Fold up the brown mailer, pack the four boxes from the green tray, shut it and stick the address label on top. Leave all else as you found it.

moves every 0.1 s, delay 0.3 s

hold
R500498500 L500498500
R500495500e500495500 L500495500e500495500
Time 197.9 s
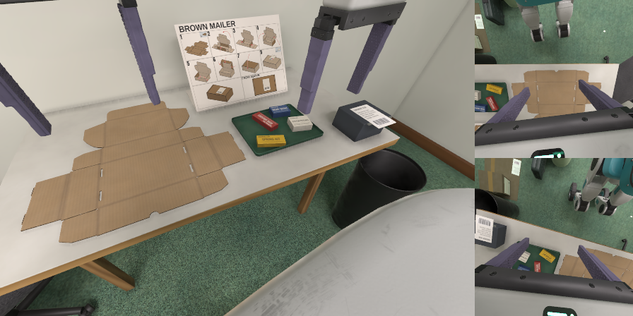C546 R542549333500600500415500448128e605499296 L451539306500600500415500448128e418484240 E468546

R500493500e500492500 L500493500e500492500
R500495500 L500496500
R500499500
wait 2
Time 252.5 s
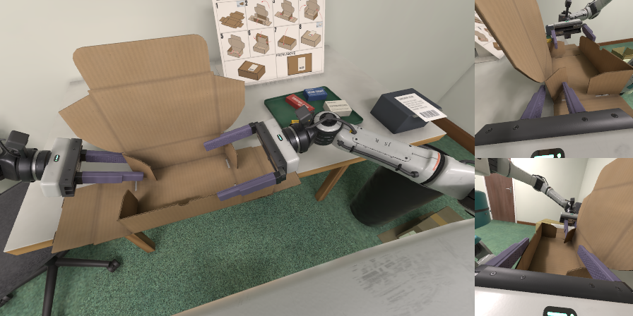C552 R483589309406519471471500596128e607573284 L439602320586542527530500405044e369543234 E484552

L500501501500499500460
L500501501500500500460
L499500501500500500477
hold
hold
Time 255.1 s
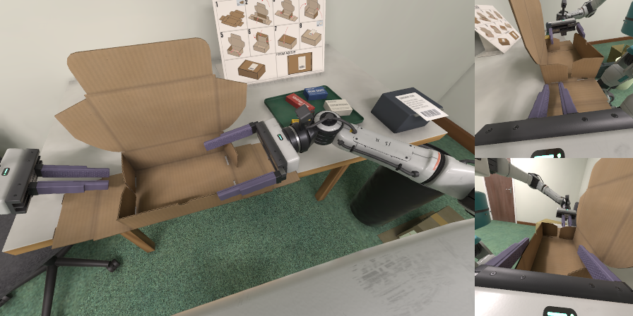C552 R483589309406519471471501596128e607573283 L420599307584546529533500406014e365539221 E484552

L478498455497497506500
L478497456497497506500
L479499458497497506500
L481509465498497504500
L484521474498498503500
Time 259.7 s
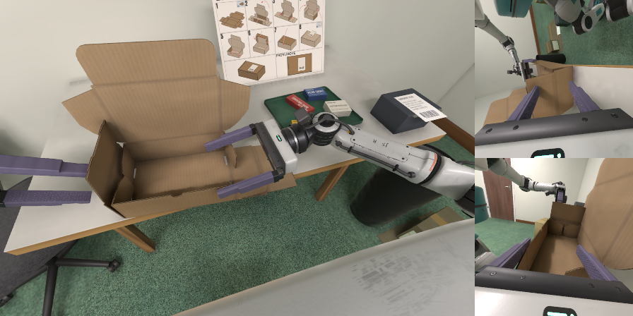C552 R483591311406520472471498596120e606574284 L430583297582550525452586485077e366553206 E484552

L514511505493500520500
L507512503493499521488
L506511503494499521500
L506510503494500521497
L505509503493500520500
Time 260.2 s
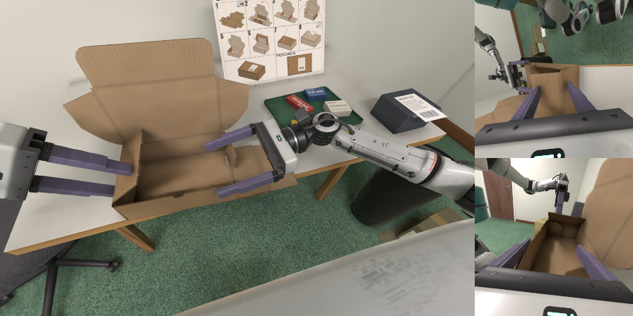C552 R483591311406520472471498596120e606574284 L440586300568570521433571480068e367554218 E484552

L504508503493500520497
L503508502494500520500
L502507503495500520496
L502508502494500519500e520487536
L501512502495499516492e516483528
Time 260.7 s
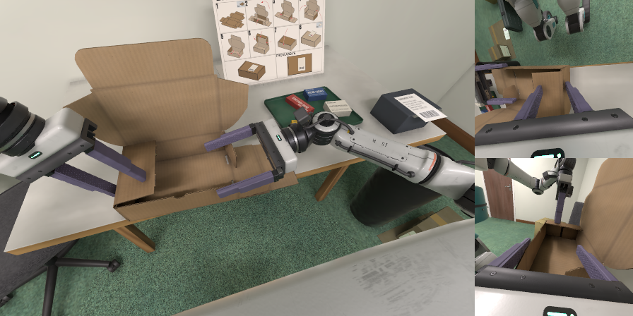C552 R483591311406520472471498596120e606574284 L442590300534593510411536472060e373552239 E484552

L499519501496500511500e510487516
L499519501498500506500e505495507
L499514500e501499501
hold
hold
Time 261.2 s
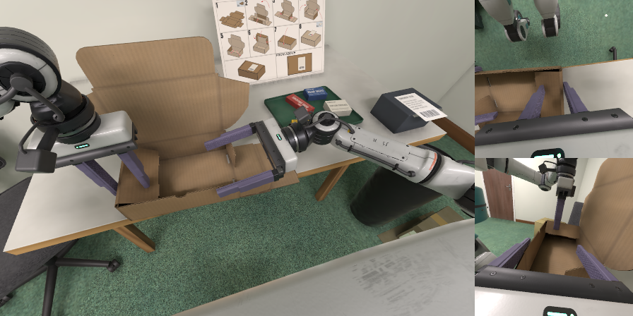C552 R483591311406520473472498596120e606574284 L441594300502600501405502470049e382544256 E484552

hold
R500510498493499499494 L499508504499502500503
L498514508499503500505
R500510499 L497517510499504499500
L496516509499504499487
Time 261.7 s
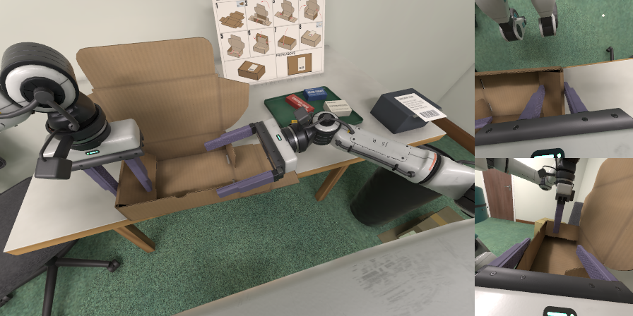C552 R483591311406520473472498596120e606574284 L441597300500600501405500470049e382543256 E484552

R500510500 L494511505
L492508501500501501474
R500510498494500499500 L491505499500500501500
L491502499500500500471
L493500499
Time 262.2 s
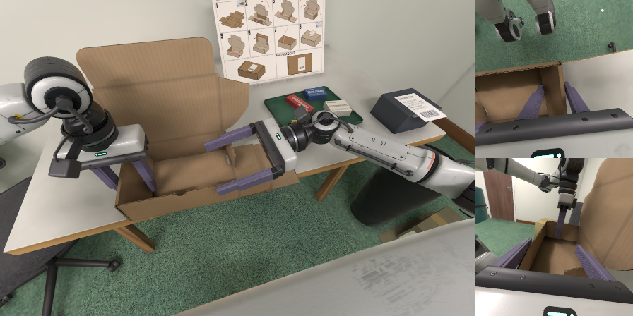C552 R483591311406519472471498596115e605574284 L440604304500600500403500476053e382546256 E484552

L495500500500500500492
L495500500500499501493
hold
L498500501500500500500
hold
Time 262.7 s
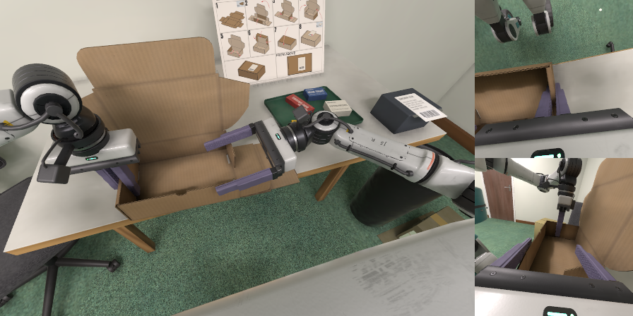C552 R483591311406519472472498596115e605574284 L436605303500600500403500477009e381546253 E484552

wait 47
R498504496 L498500500500499500497
R493497494494501498495
R482486489495508496500 L498500500500499500505
R475478486498515494500
R476480488500514495500 L500500500
R479490491501509497495
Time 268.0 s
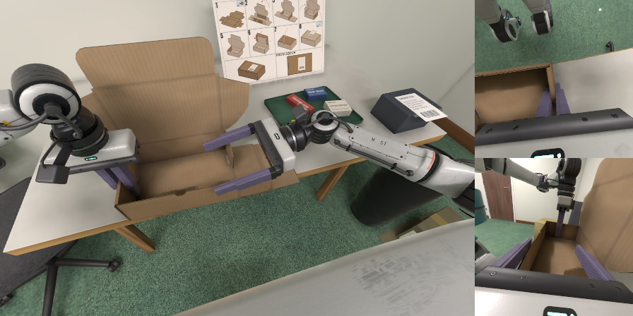C552 R481590310406520473472501596115e605573284 L436605303500600500403500477009e380546252 E484552

R480496492500507498500e492485517
R480497492500506497495e490482520
R480497491501506497500
R480498491501506498495
R479498492500506498500
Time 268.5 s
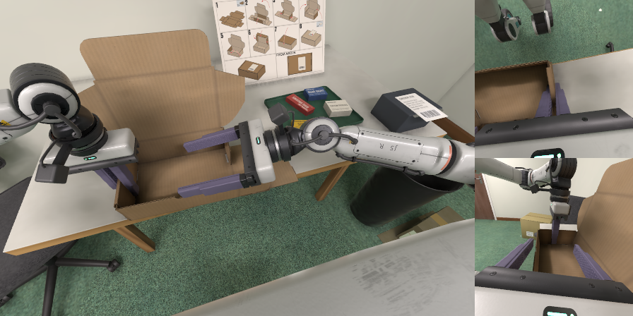C552 R469582305404528493493503600105e606563291 L435604303500600500403500476009e380546252 E484552

R479498494500507497495e474536498
R480498495501508497500
R475499493501509497495
R466500490501509497500
R462503489501507498495 L500502500
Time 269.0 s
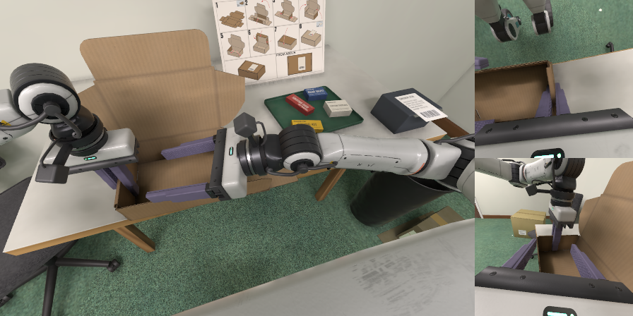C552 R456581300406534505506502600090e592574295 L435604303500600500403500476009e380546252 E484552

R465508491 L500505500
R477512494500501499495e475510497 L501508500
R491513498e493505497 L501512500
R495518497499499499495e501504496 L502515500
R495520497e502504496 L502518500
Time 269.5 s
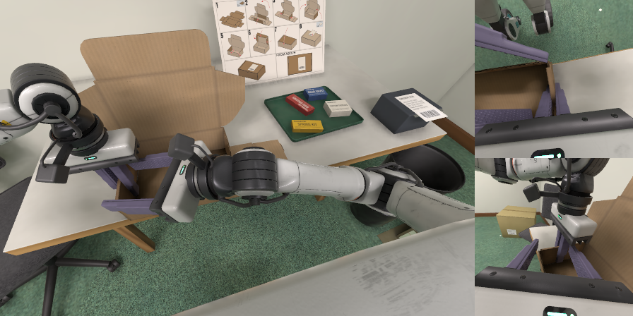C552 R440582295408537516517500598080e571587294 L435605303500600500403500476009e380546253 E484552

R494520496498497499495 L502519500
R494520496
R495522497498496497495
hold
R495521497499497495500
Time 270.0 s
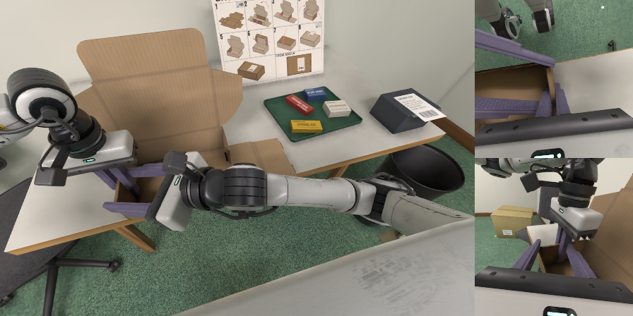C552 R438587296408535520521499598068e570590291 L435605304501600502403502476009e379547252 E484552

hold
R495521498500497494495
hold
hold
hold
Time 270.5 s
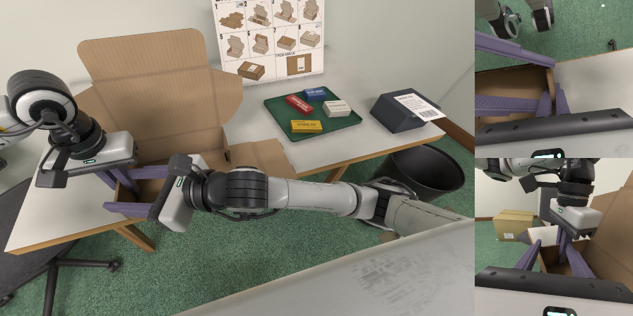C552 R438587296407532519520501598065e571591289 L435606304501600503403502476009e379547252 E484552

R495521498501497493505
hold
hold
R495521499501496494500
R496521499501496494505
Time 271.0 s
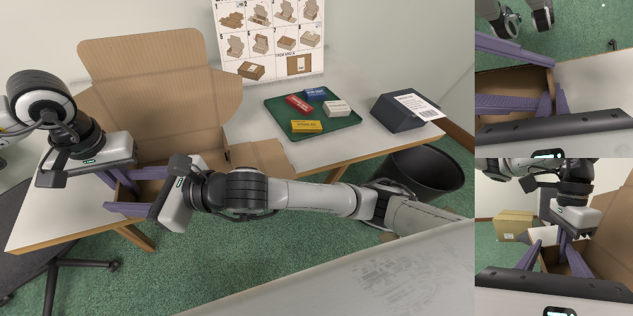C552 R438587296407532519521502598063e571591289 L435606304501600503403502476009e379547252 E484552

hold
R495521499501496493507 L502517499496500501507
hold
R495522499
R496523499
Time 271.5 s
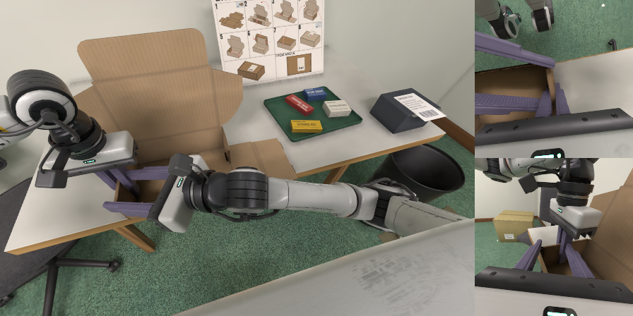C552 R438587296407532519521502598063e571591289 L435606304501600503403502476009e379547252 E484552

hold
R496524499
R495525499
hold
hold
R496525499 L502516499496500502500
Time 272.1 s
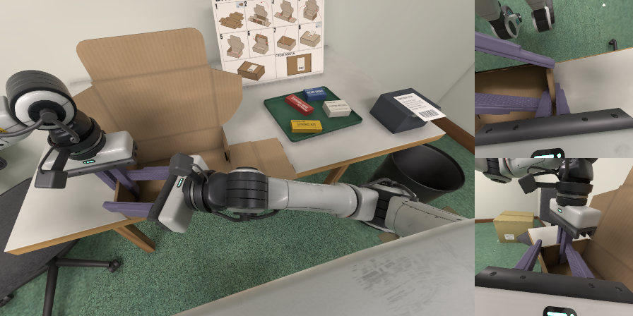C552 R438587296407531519521503598063e571592289 L434606304501600503403502476009e378547251 E484552

hold
hold
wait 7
R496516499502497492490 L502516499496500502490
R496508499
R495499499
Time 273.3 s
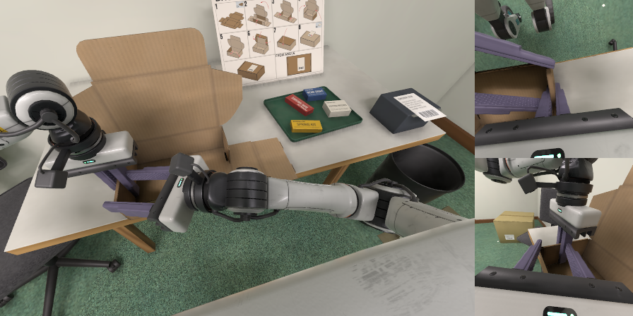C552 R438587296407531518520503598063e571592289 L434606304501600503403502476009e379547251 E484552

R495491499 L502516499
R495489498
R492492497503494502460
R493500497502495502460e501495505
R492507490501495502466e502499500
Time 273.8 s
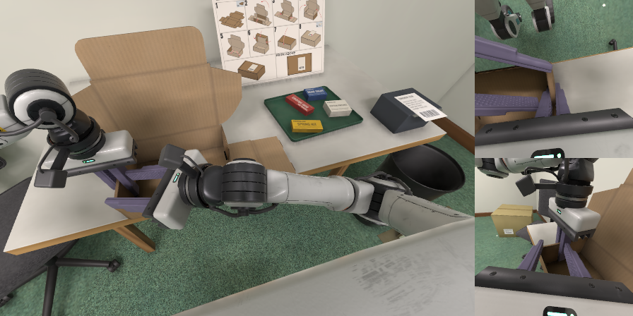C552 R439586296410539519522502598054e569590291 L435606304501600503403502476008e379547251 E484552

R490513483e500504496
R491517493
R497519501
R497524500 L504516498497500499500
R498525501
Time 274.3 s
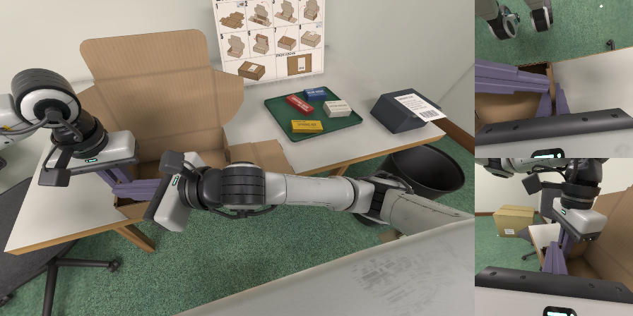C552 R438587295408535518519500598000e569589292 L434606304499600503403500476008e379547252 E484552

hold
R497525501
hold
hold
R497525501 L504516498497500499507
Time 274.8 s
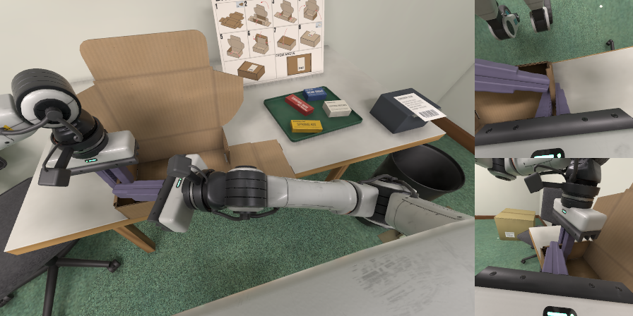C552 R438587295407532517518499598000e571590290 L434606304499600503403500476008e379547253 E484552

hold
R497526501
L504515498497500499507
R497526501
hold
R497526501
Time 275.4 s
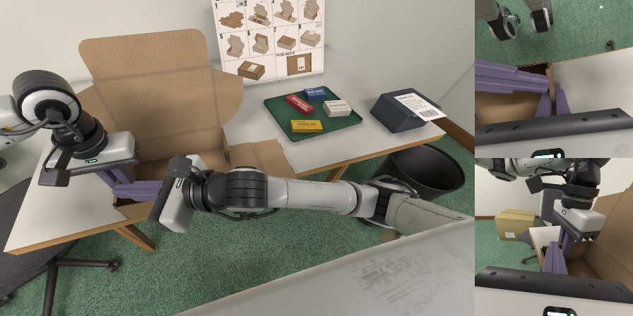C552 R438587295407531517518499598000e571590290 L434607304500600501403500477009e379547252 E484552

L504510499499500501500
hold
hold
hold
hold
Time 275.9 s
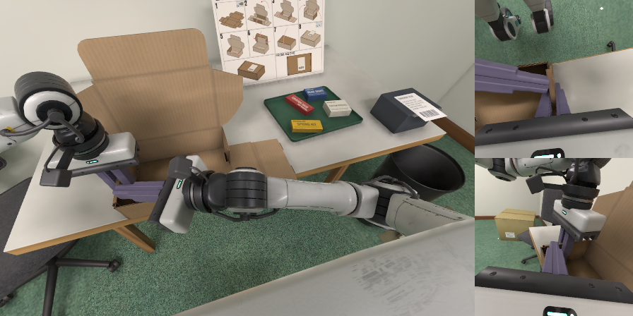C552 R438588295407531517518499598000e572591290 L434607304500600501403500476009e379548252 E484552

hold
hold
hold
hold
hold
